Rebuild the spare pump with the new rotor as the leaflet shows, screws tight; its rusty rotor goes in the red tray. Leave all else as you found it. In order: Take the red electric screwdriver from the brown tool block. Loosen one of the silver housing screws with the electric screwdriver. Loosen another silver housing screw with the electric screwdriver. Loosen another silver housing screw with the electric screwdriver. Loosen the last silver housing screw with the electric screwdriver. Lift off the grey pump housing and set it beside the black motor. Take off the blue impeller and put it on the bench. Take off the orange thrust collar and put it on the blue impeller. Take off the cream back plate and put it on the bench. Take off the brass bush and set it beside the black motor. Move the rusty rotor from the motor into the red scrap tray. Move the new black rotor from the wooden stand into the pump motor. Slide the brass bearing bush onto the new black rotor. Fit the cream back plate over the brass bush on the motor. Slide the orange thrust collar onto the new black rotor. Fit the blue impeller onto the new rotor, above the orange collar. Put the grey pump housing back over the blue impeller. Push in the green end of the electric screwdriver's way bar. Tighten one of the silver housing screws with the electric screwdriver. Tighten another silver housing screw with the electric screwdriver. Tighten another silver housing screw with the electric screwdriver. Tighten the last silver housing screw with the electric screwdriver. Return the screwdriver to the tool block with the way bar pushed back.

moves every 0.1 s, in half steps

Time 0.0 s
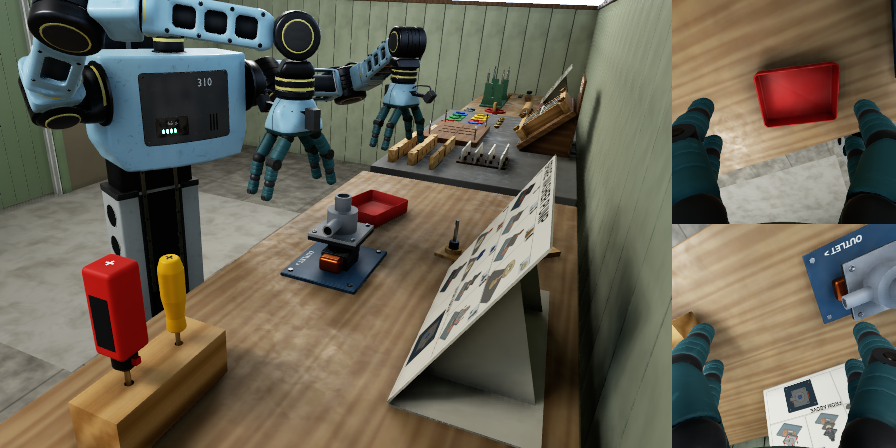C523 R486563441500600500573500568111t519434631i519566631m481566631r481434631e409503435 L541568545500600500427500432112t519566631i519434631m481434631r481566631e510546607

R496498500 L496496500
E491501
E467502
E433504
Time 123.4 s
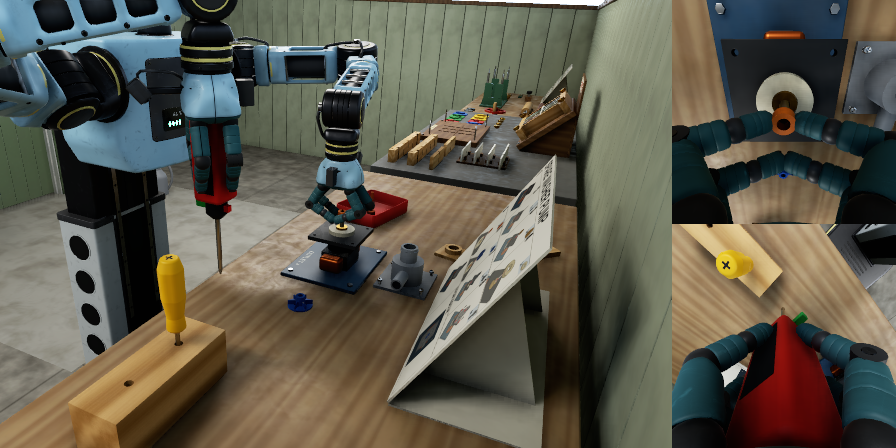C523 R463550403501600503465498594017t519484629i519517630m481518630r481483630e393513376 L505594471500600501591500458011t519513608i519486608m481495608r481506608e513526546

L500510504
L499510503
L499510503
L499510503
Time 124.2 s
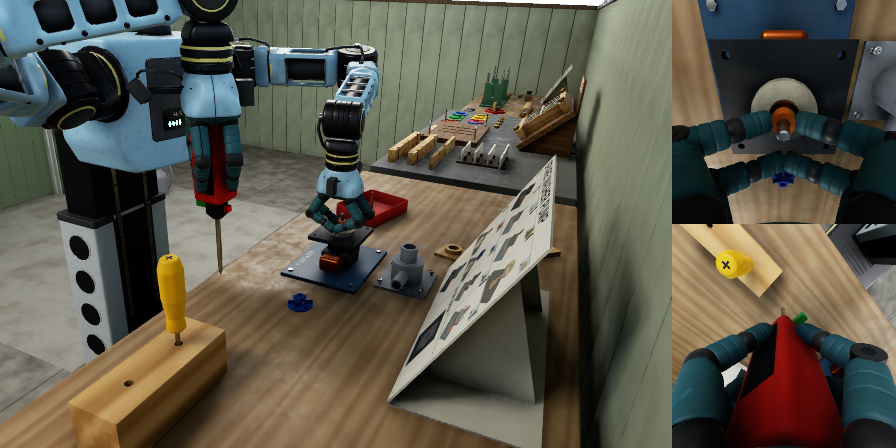C523 R463550403501600503465498594017t519484629i519517630m481518630r481483630e393513376 L505599471500600500591500458011t519513608i519486608m481495608r481506608e513528546

L499508503
hold
L499496503
hold
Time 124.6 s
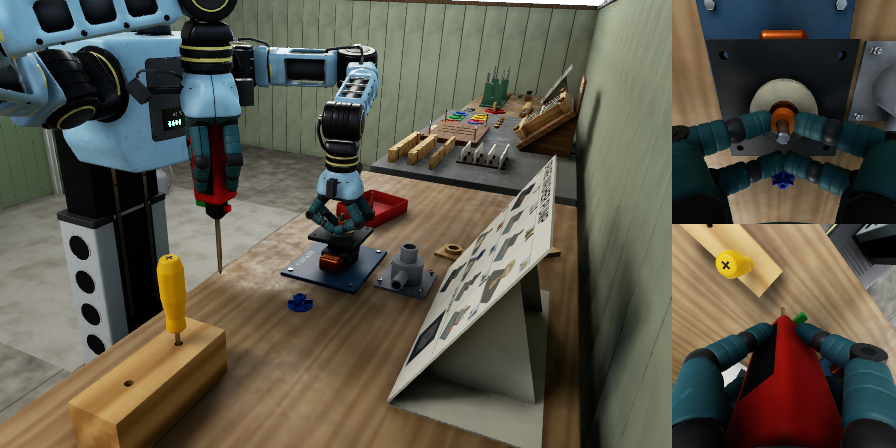C523 R463550403501600503465498594017t519484629i519517630m481518630r481483630e393513376 L505599471500600501591500458011t519513607i519486609m481495608r481506608e513529546

L499496503
hold
hold
hold
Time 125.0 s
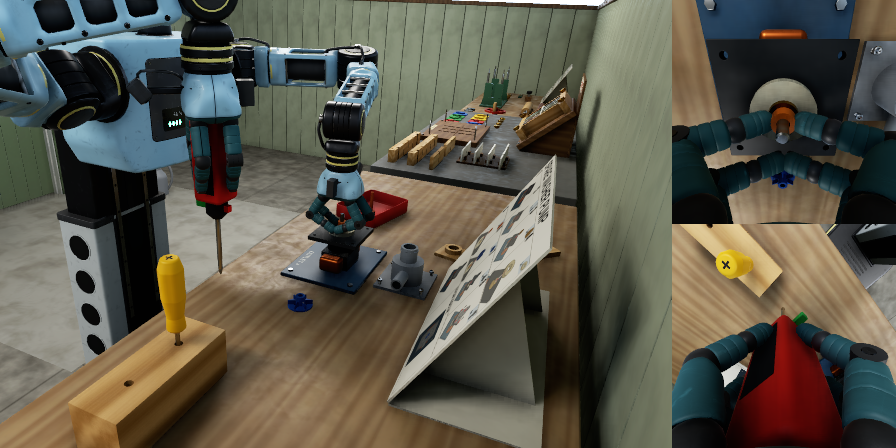C523 R463550403501600503465497594017t519484629i519517630m481518630r481483630e393513376 L505599471500600500591500458011t519513608i519486609m481495608r481506608e513529546

L497496503t500497499i500505498m500503498r500497498
Lt500499499i500502499m500501499r500499499
L497494503t500501500i500499500m500499500r500501500
L499490503t500503500i500497500m500497500r500503500
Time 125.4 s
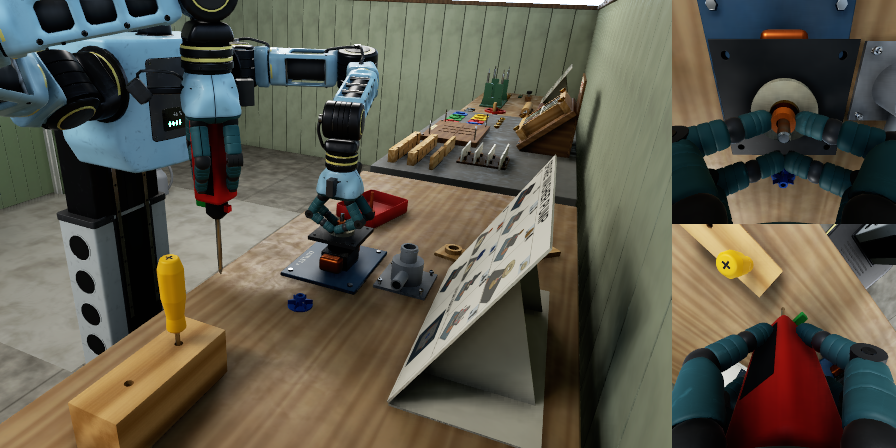C523 R463550403501600503465497594017t519484629i519517630m481518630r481483630e393513376 L505599471500600500591500458014t519514608i519484609m481493608r481507608e513528546

L499474503t500505500i500495500m500495500r500505500
L498458501t500502500i500498499m500493500r500506500
L492452486t500507500i500493499m500487500r500512500
L482462471t500504501i500497500r500510501
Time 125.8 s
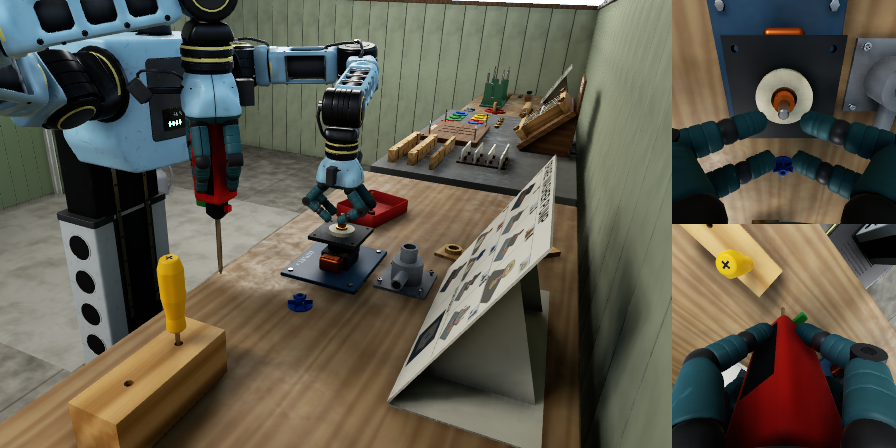C523 R463550403501600503465498594017t519484629i519517630m481518630r481483630e393513376 L505592470500600500591500458025t519520608i519479609m481484608r481516608e513526546

L470492443m500493501
L460524421
L454546409
L452552403m500499500r500501500
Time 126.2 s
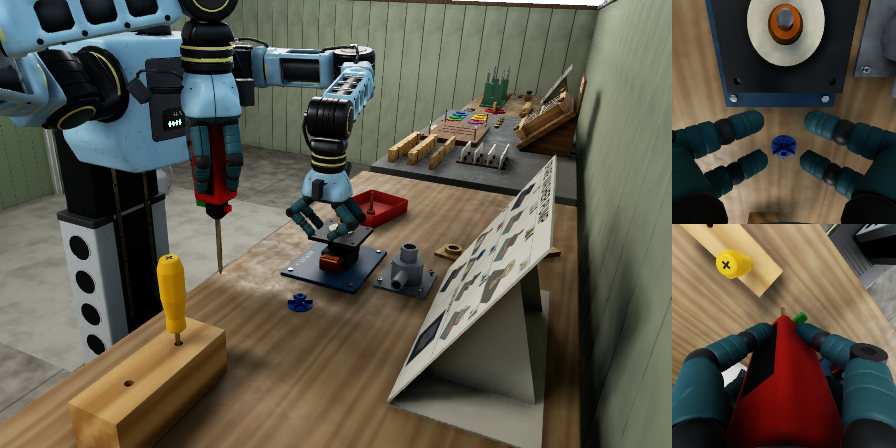C523 R463550403501600503465498594017t519484629i519517630m481518630r481483630e393513376 L498597456499600501591501458027t519522609i519478609m481479609r481521609e511528532

L452552403
L451550406
L456546412
L461542423
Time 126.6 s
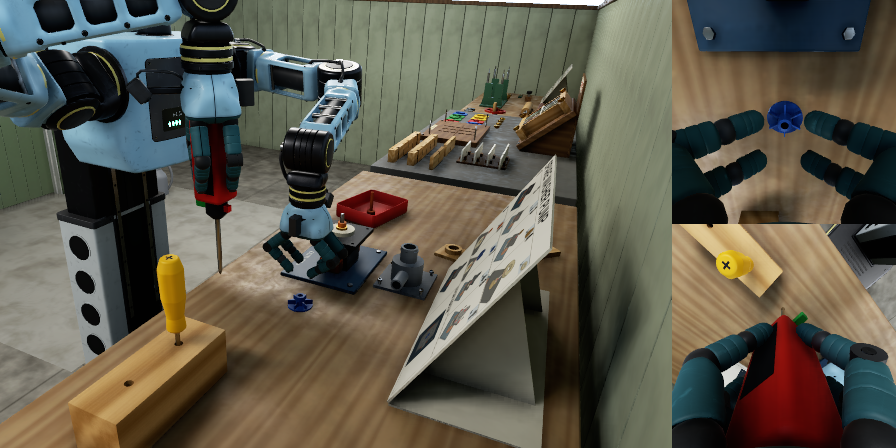C523 R463550403501600503465498594017t519484629i519517630m481518630r481483630e393513376 L490606439499600502591502458027t519522609i519478609m481479609r481521609e503534514

L472536447
L482530469
L492518486
L497508497
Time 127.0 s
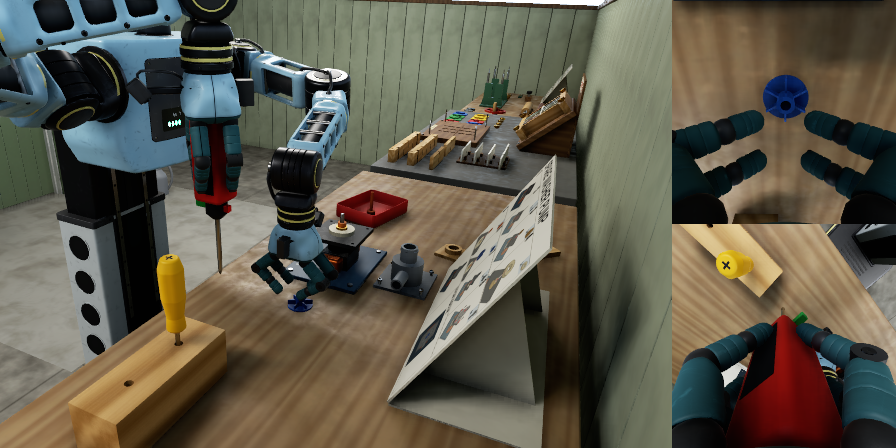C523 R463550403501600503465498594017t519484629i519517630m481518630r481483630e393513376 L487611432500600501591501458027t519522609i519478609m481479609r481521609e497538507

hold
hold
hold
L499512503
L501528502497502499500
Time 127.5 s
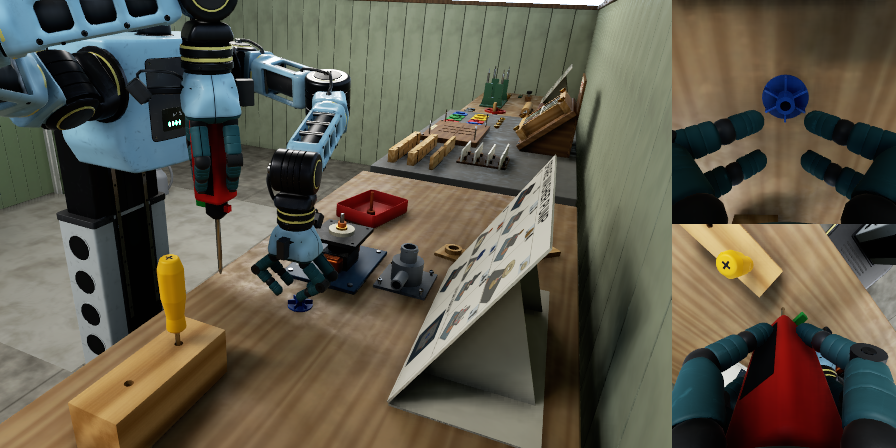C523 R463550403501600503465497594017t519484629i519517630m481518630r481483630e393513376 L487612432500600500591500458027t519522609i519478609m481479609r481521609e497539506

L500536504
L500532504t500495500i500505500m500505500r500495500
L500520504
L499510503t500495500i500505500m500505500r500495500
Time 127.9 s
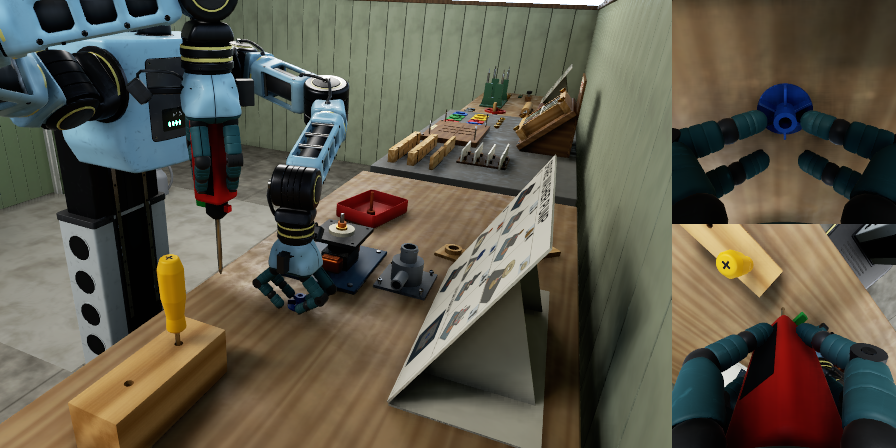C523 R463550403501600503465498594017t519484629i519517630m481518630r481483630e393513376 L487618433500600500591500458020t519518609i519482609m481482609r481518609e496542506

Lt500495500i500505500m500505500r500495500
Lt500495500i500505500m500505500r500495500
L499498503t500495500i500505500m500505500r500495500
Lt500501500i500499500m500505500r500495500
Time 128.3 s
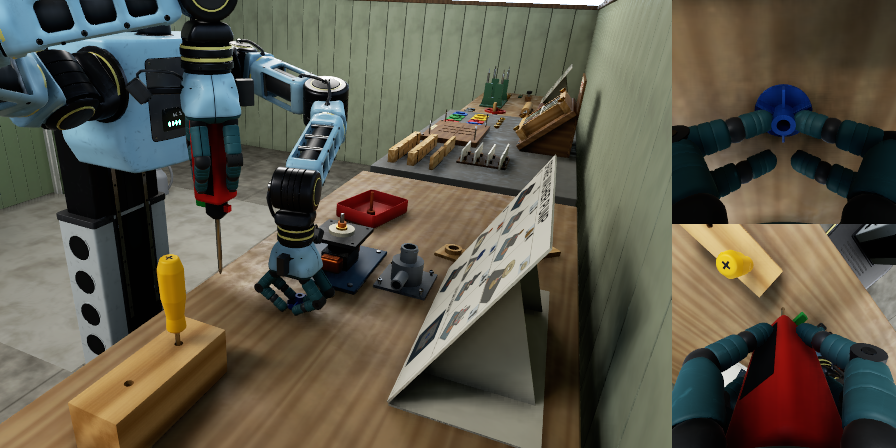C523 R463550403501600503465498594017t519484629i519517630m481518630r481483630e393513376 L487618432500600500591500458012t519514610i519485610m481487609r481513609e496542506

L499498503i500499499m500505500r500495500
Lm500505500r500495500
Lm500505500r500495500
Lt500499500i500501500m500500499r500500499
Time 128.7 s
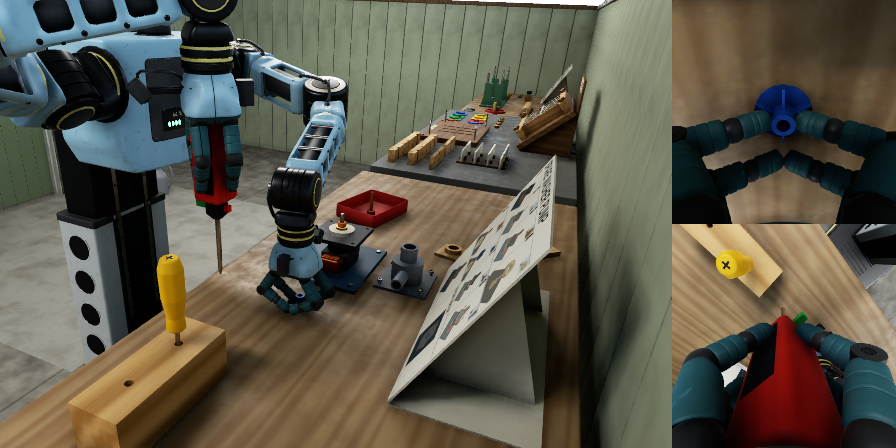C523 R463550403501600503465497594017t519484629i519517630m481518630r481483630e393513376 L487619432500600500591500458015t519515609i519484609m481493609r481507609e496542506

Lt500497498i500504498m500502497r500498497
L499494503t500495497i500508496m500505495r500495495
L500478504t500494496i500509495m500507495r500493495
L501460506i500508495
L504446514i500508495m500506496r500494496
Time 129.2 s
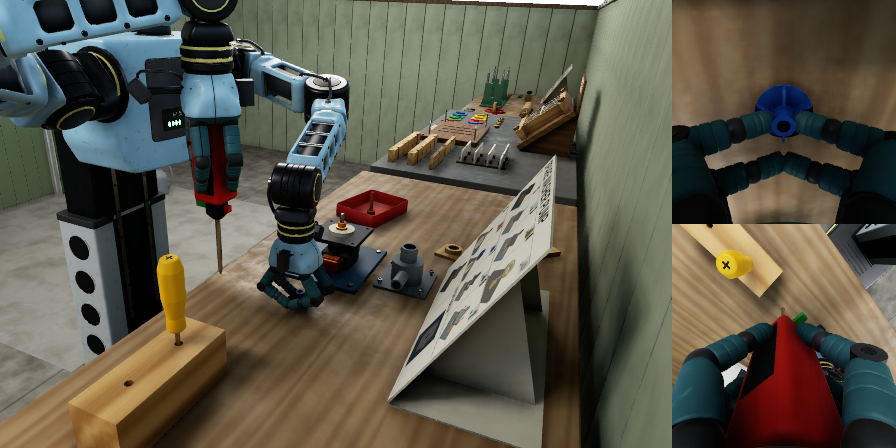C523 R463550403501600503465497594017t519484629i519517630m481518630r481483630e393513376 L487616433500600499591500458011t519513608i519486608m481494607r481506607e497541507

L507442521t500495497
L513444534
L520448548
L531444569502498499500
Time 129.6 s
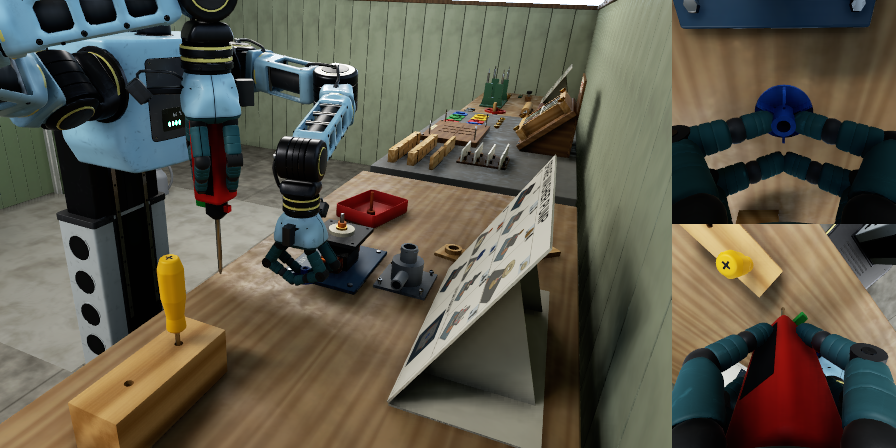C523 R463550403501600503465497594017t519484629i519517630m481518630r481483630e393513376 L490606437500600499591499457011t519513608i519486608m481494607r481506607e502535512

L539436588
L545430600
L546428607
L544432603
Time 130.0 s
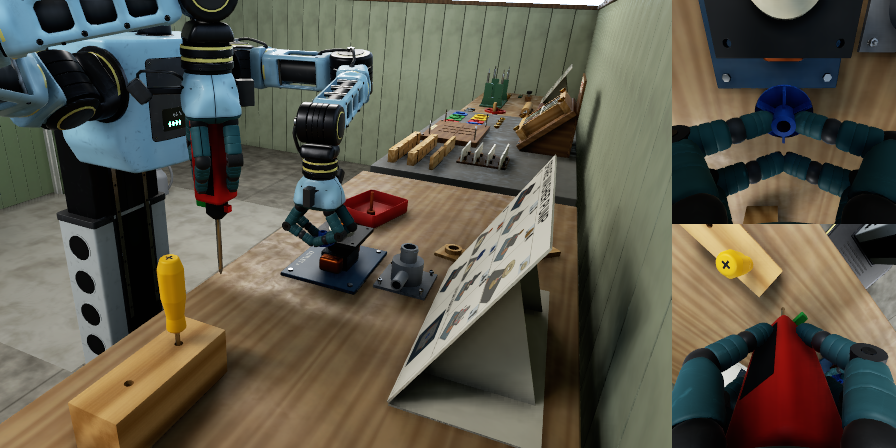C523 R463550403501600503465497594017t519484629i519517630m481518630r481483630e393513376 L497595453501600499591498458011t519513608i519486608m481494607r481506607e510528529

L541438596
L534452581
L530468566
L518496545
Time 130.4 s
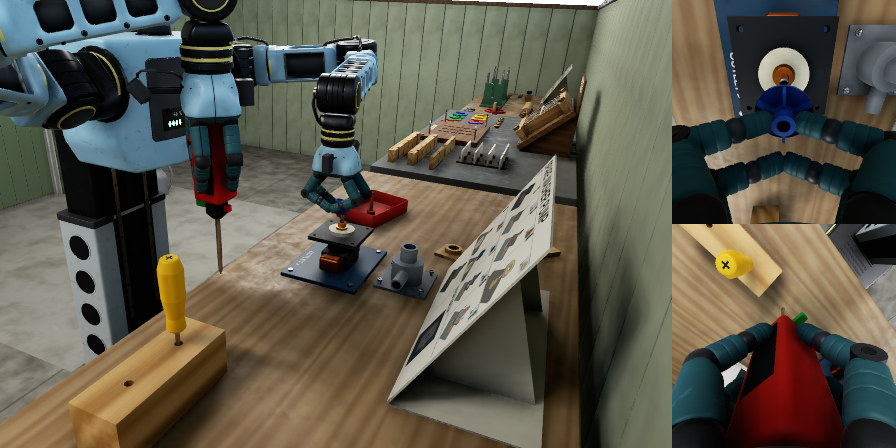C523 R463550403501600503465497594017t519484629i519517630m481518630r481483630e393513376 L504586468501600499591499458011t519513608i519486608m481494607r481506607e513524545

L509516525e501500517
L503520512
hold
hold
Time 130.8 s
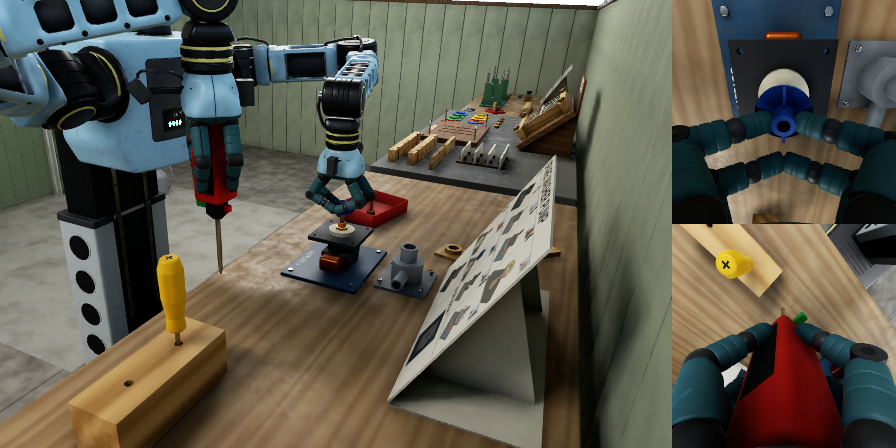C523 R463550403501600503465497594017t519484629i519517630m481518630r481483630e393513376 L505589471501600500591499458011t519513608i519486608m481494607r481506607e513524547

L499498503
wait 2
L499498503502500504500
L497500503501500506500
L497502503
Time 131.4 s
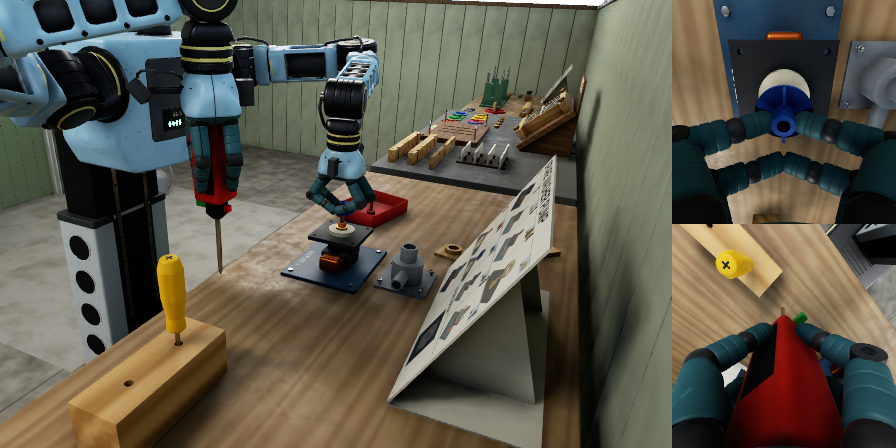C523 R463550403501600503465498594017t519484629i519517630m481518630r481483630e393513376 L505589471499600501591501458011t519513608i519486608m481494607r481506607e513524547

L497506503
L499508503
L499510503
L499510503
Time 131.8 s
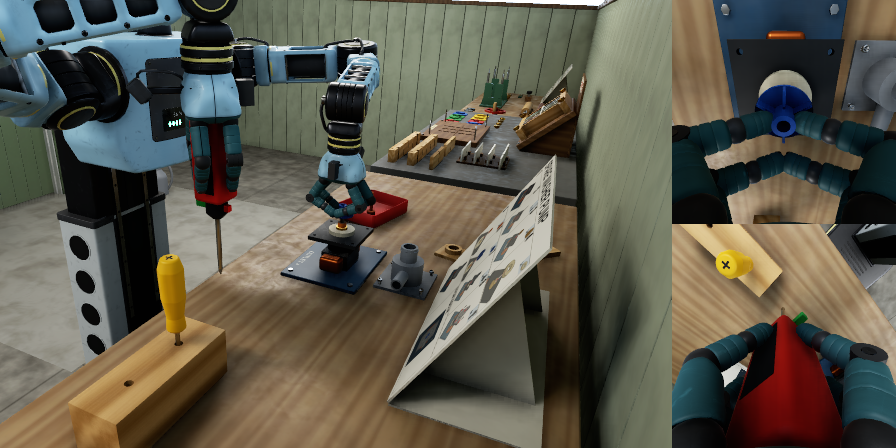C523 R463550403501600503465498594017t519484629i519517630m481518630r481483630e393513376 L505591471498600500591502458011t519513608i519486608m481494607r481506607e513525547

L499510503
L499510503t500495498i500509494
L499510503
L499510503
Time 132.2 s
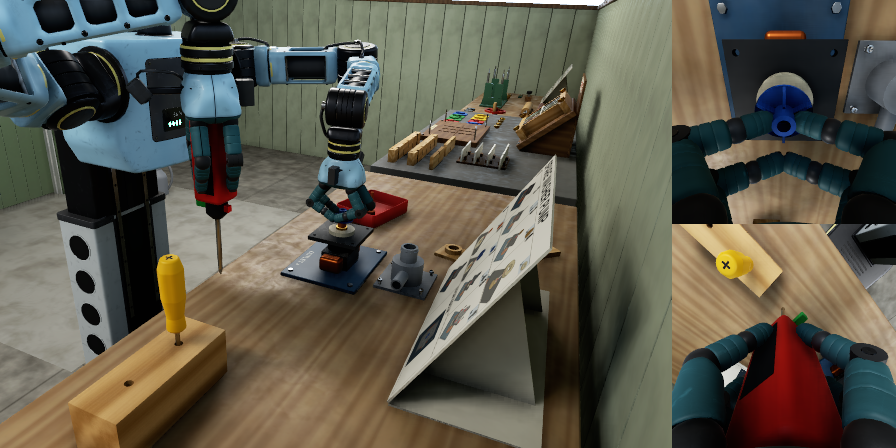C523 R463550403501600503465498594017t519484629i519517630m481518630r481483630e393513376 L505593471498600500591502458011t519513609i519486608m481494607r481506607e513527546

L499510503
hold
hold
hold
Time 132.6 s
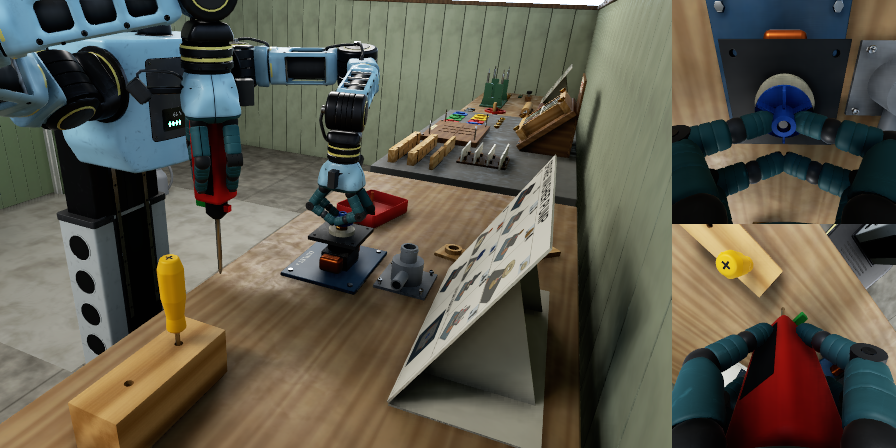C523 R463550403501600503465498594017t519484629i519517630m481518630r481483630e393513376 L505595471498600500591502458011t519513609i519486608m481494607r481506607e513527546

Lt500497498i500504497m500503498r500497498
L499498503t500500501i500499500m500501500r500501500
L499496503t500502500i500498500m500498500r500502500
L499492503t500505500i500496500m500496500r500504500
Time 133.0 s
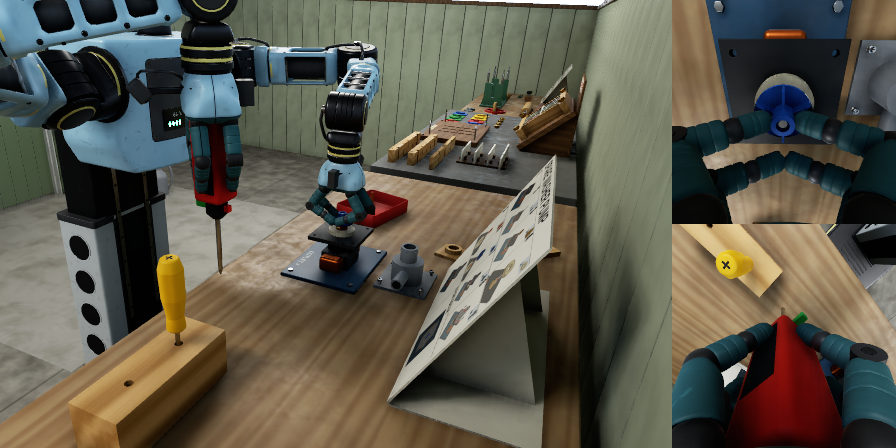C523 R463550403501600503465497594017t519484629i519517630m481518630r481483630e393513376 L505595471498600500591502458014t519514609i519484609m481493608r481508607e513527546

L500474504t500509500i500492500m500488500r500511500
L503454503t500502500i500498500m500494501r500506501
L521442497t500509502i500491503m500485502r500514502
L542446490t500518513i500480517m500476514r500524514
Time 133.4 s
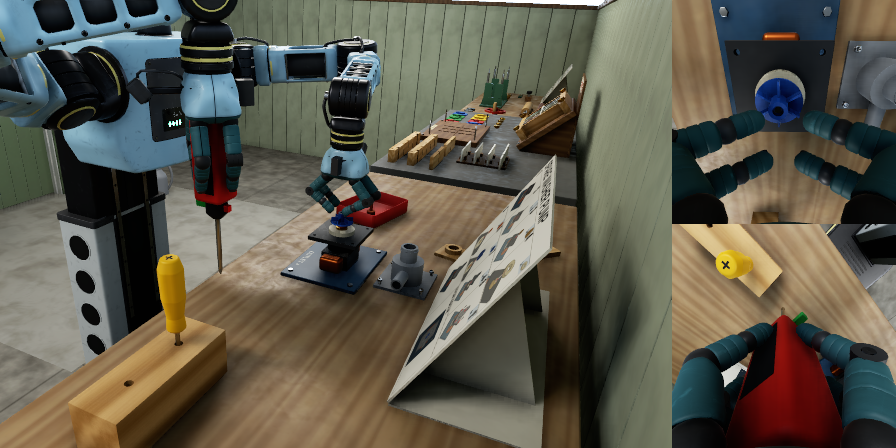C523 R463550403501600503465498594017t519484629i519517630m481518630r481483630e393513376 L507588471498600500591502458031t519523611i519477611m481481610r481519609e513525547

L574464480t500519514i500481514m500480513r500520513
L597486472501498497500m500484511r500517511
L613502469
L617510467i500498501m500495503r500505503
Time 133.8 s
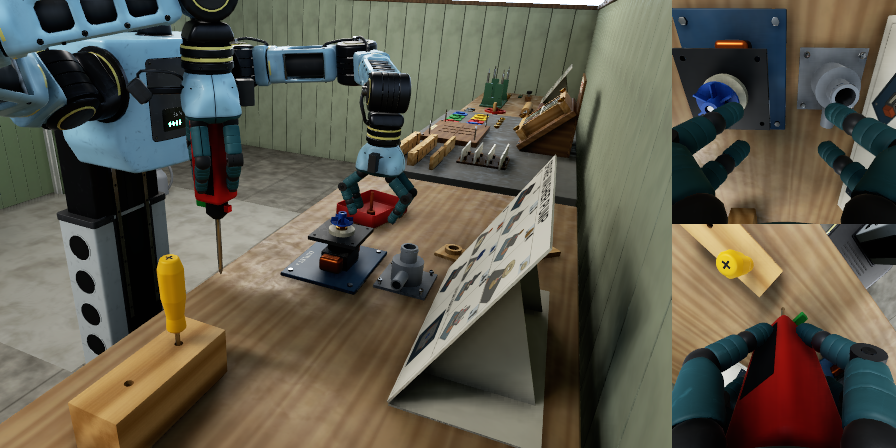C523 R463550403501600503465498594017t519484629i519517630m481518630r481483630e393513376 L525585465498600501591503459063t519540623i519460623m481461623r481539623e512524541

L604522473498500496500m500498501
L582536478498500495500
L552544488
L524542496
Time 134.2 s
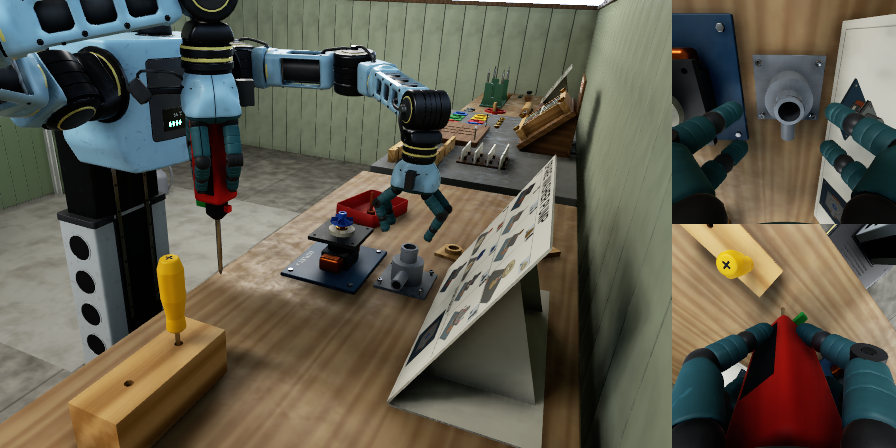C523 R463550403501600503465498594017t519484629i519517630m481518630r481483630e393513376 L539592461499600501591502459064t519540623i519460624m481460624r481540624e511528532

L507528501
hold
hold
hold
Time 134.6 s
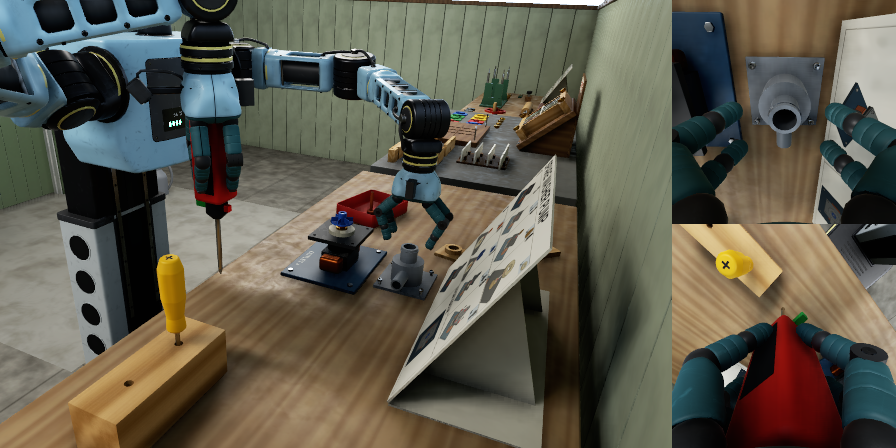C523 R463550403501600503465498594017t519484629i519517630m481518630r481483630e393513376 L539595461500600500591500459064t519540623i519460624m481460624r481540624e511530532

L499514503
L499532503
L499546503499502498500
L499548503
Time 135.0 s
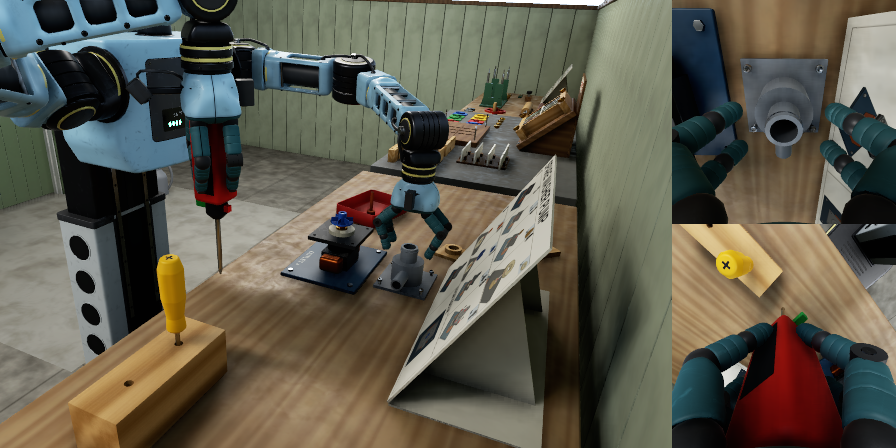C523 R463550403501600503465497594017t519484629i519517630m481518630r481483630e393513376 L539601461500600500591500458064t519540623i519460624m481460624r481540624e511533531

L499546503
L499544503
L497540503
L497536503t500495495i500508492m500508492r500492492
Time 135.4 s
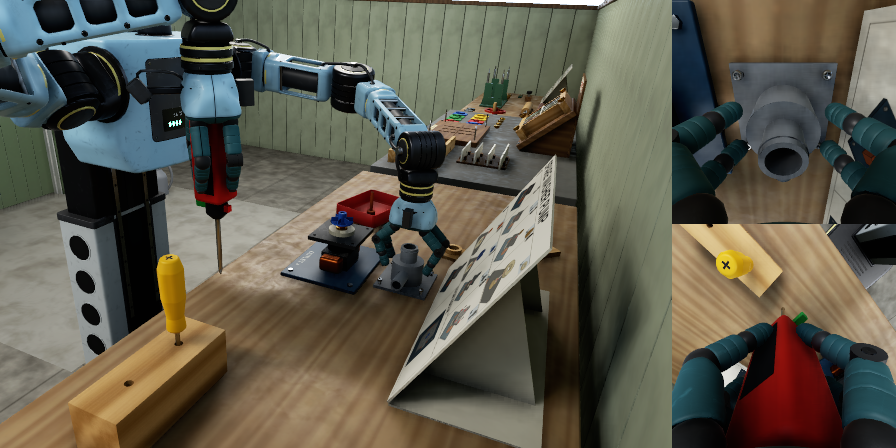C523 R463550403501600503465498594017t519484629i519517630m481518630r481483630e393513376 L539609461500600500591500458063t519539623i519460624m481460623r481540624e510537530

L499524503t500489491i500510493m500510493r500490493
L499512503t500495499i500508499m500507499r500492499
Lt500498497i500504495m500504495r500496495
Lt500496494i500501496m500497499r500496494
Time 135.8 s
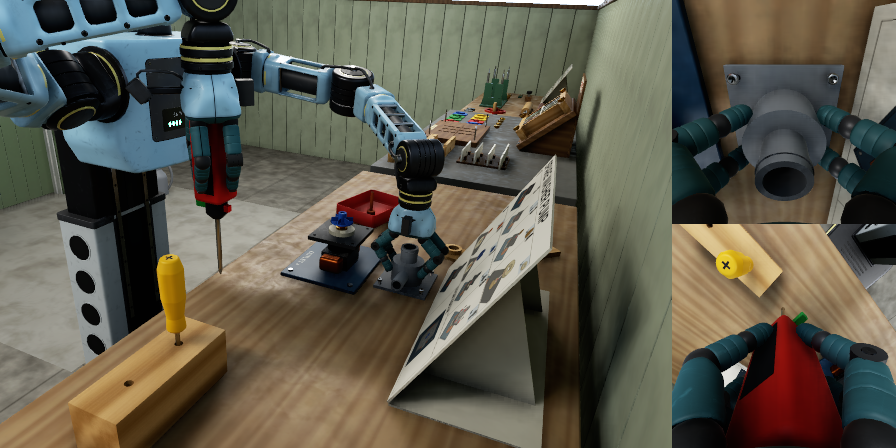C523 R463550403501600503465498594017t519484629i519517630m481518630r481483630e393513376 L539612461501600500591500458047t519532618i519469617m481469617r481532617e510538530

Lt500496494i500495500m500496500r500505500
Lt500500501i500502500m500503499r500498500
Lt500497502i500514496m500515495r500489498
Lt500490498i500522491m500523490r500479491
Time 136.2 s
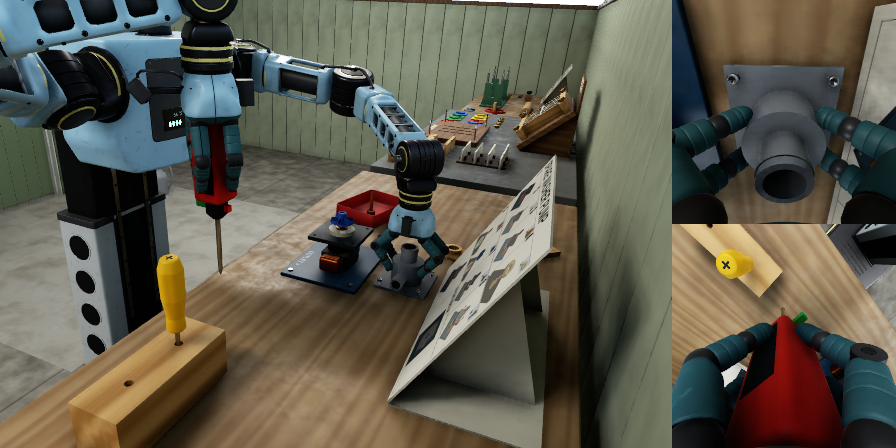C523 R463550403501600503465498594017t519484629i519517630m481518630r481483630e393513376 L539612461501600500591499458043t519530616i519471616m481470616r481530617e510538530

Lt500487495i500520491m500521491r500479491
Li500517492m500518492
Lt500488495
L497482503
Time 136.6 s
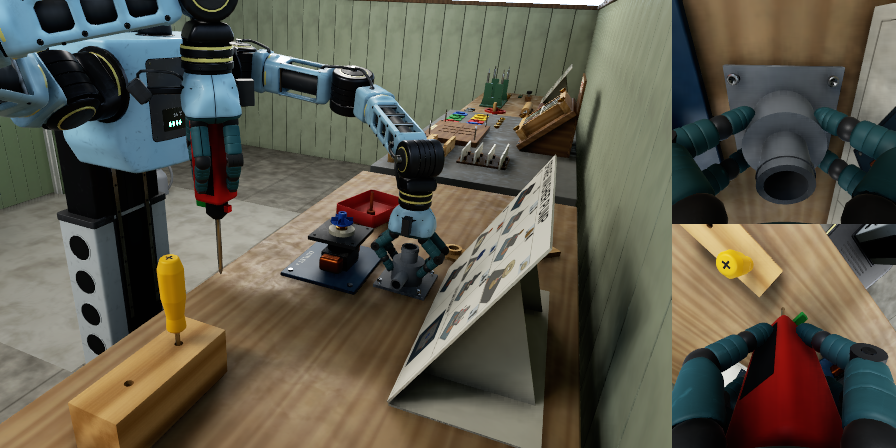C523 R463550403501600503465497594017t519484629i519517630m481518630r481483630e393513376 L539612461501600500591499458041t519529615i519472616m481471616r481530616e510538530

L497464503
L499446503
L500438504
L499436503
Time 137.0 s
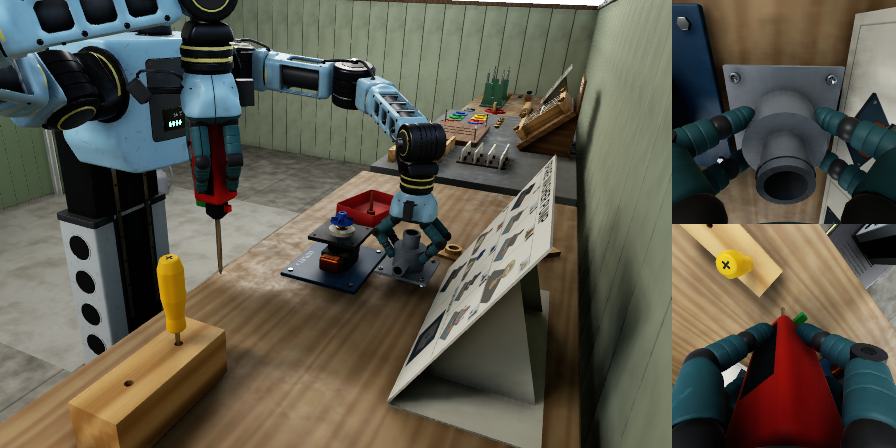C523 R463550403501600503465497594017t519484629i519517630m481518630r481483630e393513376 L539603461501600500591499458041t519529615i519472616m481471616r481530616e511535531

L497436503
L497438503
L497436503
L495438504
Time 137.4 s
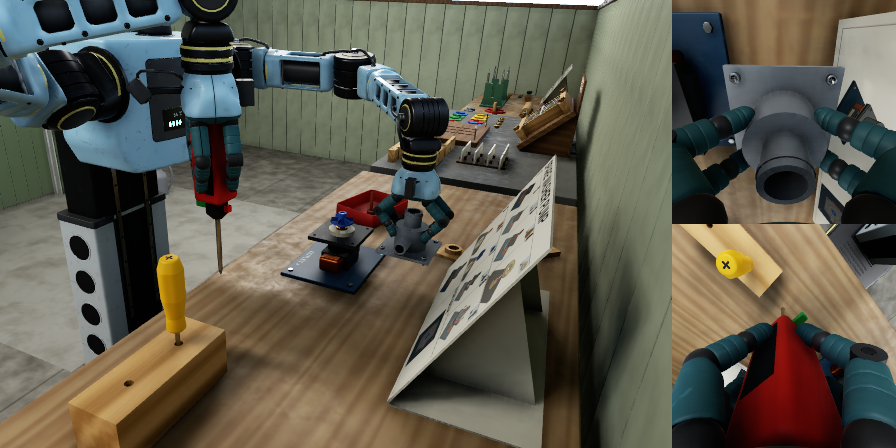C523 R463550403501600503465497594017t519484629i519517630m481518630r481483630e393513376 L539592461501600500591499458041t519529615i519472616m481471616r481530616e511530532

L492438506
L482442513
L471444518
L444450527t500488494i500517493m500518493r500480491
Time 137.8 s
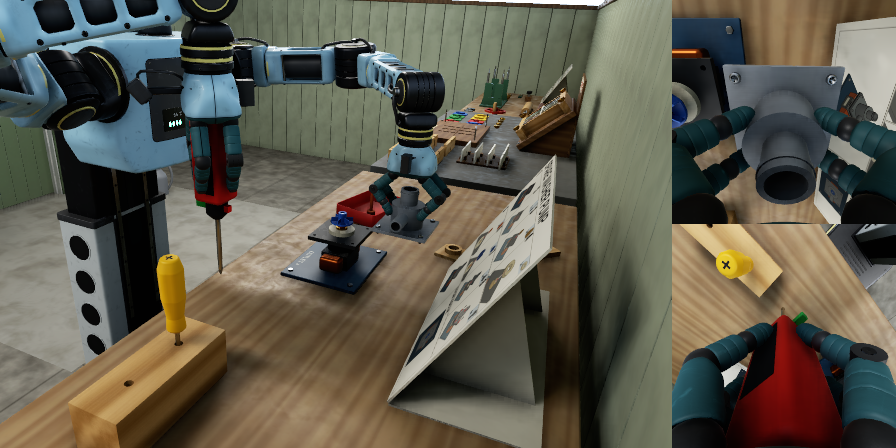C523 R463550403501600503465497594017t519484629i519517630m481518630r481483630e393513376 L536583462501600500591499458041t519529615i519472616m481471616r481530616e511525535

L421458538500498500500e506472552
L400468550e506476561
L390476554e503480560
L396482551501498502500e500484555
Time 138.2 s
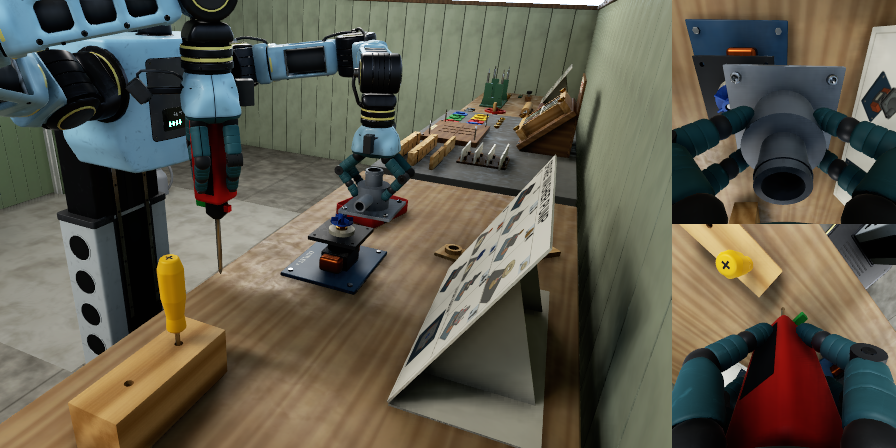C523 R463550403501600503465497594017t519484629i519517630m481518630r481483630e393513376 L518577470502600499591498459041t519528614i519471616m481470617r481529616e512521546

L410488545501498502500
L436504533
L459524521
L478542510
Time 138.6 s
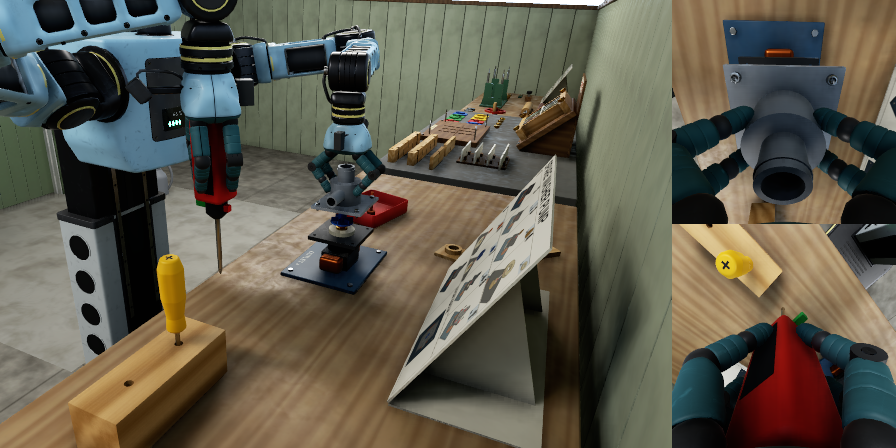C523 R463550403501600503465497594017t519484629i519517630m481518630r481483630e393513376 L508579475502600500592498460041t519528614i519471616m481470617r481529616e512520552

L490548507
L497548503
L497544503
L499530503
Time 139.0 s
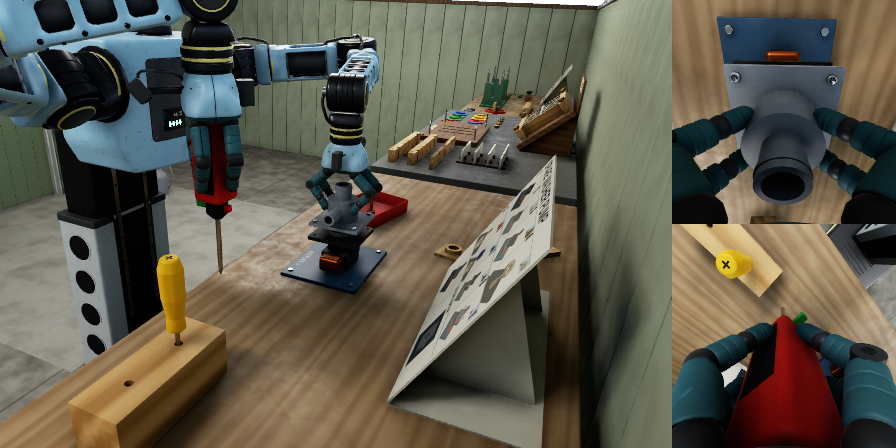C523 R463550403501600503465498594017t519484629i519517630m481518630r481483630e393513376 L507588475501600500592499460041t519528614i519471616m481470617r481529616e513524551

L497514503
hold
hold
hold
L499498503498500501500
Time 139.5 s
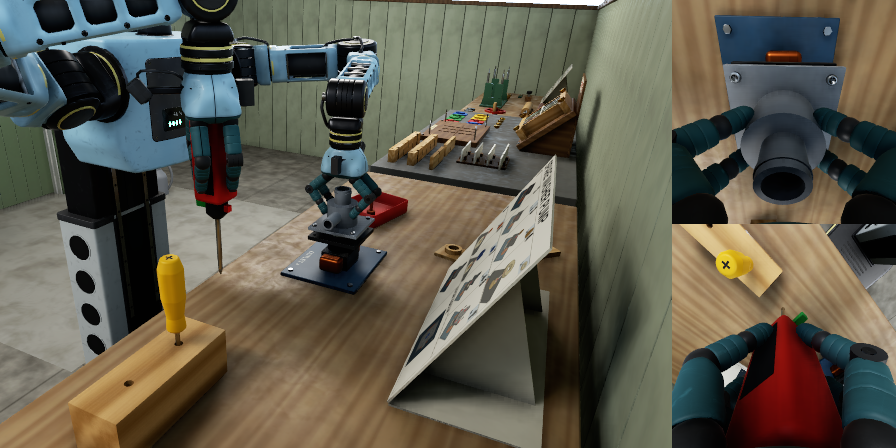C523 R463550403501600503465498594017t519484629i519517630m481518630r481483630e393513376 L507590475501600500592499460041t519528614i519471616m481470617r481529616e513525551

L501498502497500503500
L501502502498500505500
L499506503
L499510503
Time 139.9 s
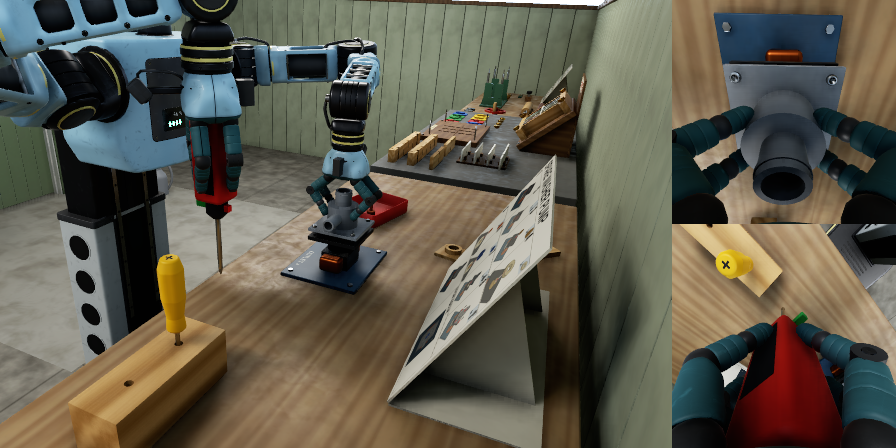C523 R463550403501600503465498594017t519484629i519517630m481518630r481483630e393513376 L507591475499600499592501460041t519528614i519471616m481470617r481529616e513526552

L499510503
L499510503
L497510503
L497506503
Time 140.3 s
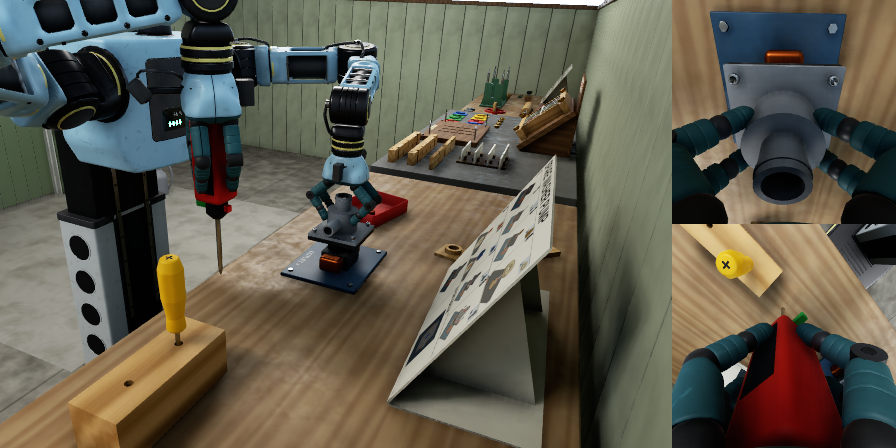C523 R463550403501600503465498594017t519484629i519517630m481518630r481483630e393513376 L507593475499600499592501460041t519528614i519471616m481470617r481529616e513527552

hold
L499496503
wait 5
Lt500492496i500512496m500513496r500487495
Lt500498499i500503499m500503499r500497499
Lt500503502i500498502m500498502r500503502
Lt500506505i500495505m500495505r500505505
Lt500505505i500496505m500496505
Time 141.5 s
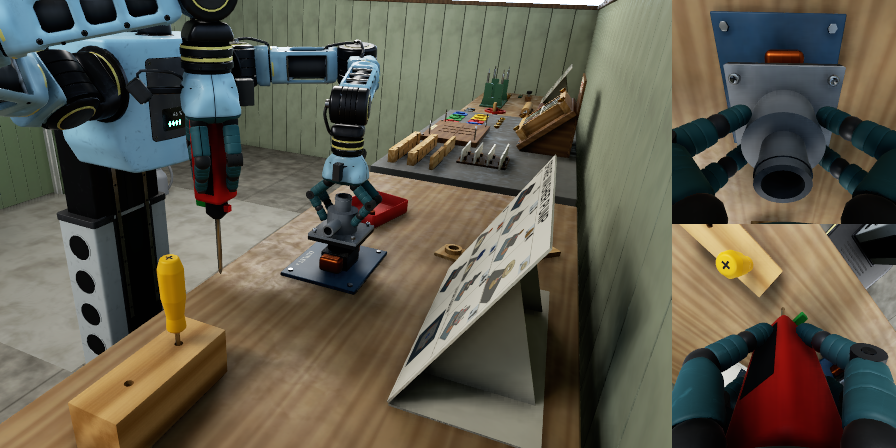C523 R463550403501600503465498594017t519484629i519517630m481518630r481483630e393513376 L507593475499600499592501460050t519533618i519467619m481466620r481533619e513527552

L499500503r500503504
L499492503t500503502i500498500m500499500r500502501
L497468503t500503501i500498499m500499499r500502500
L497442503i500497499m500498498r500502499
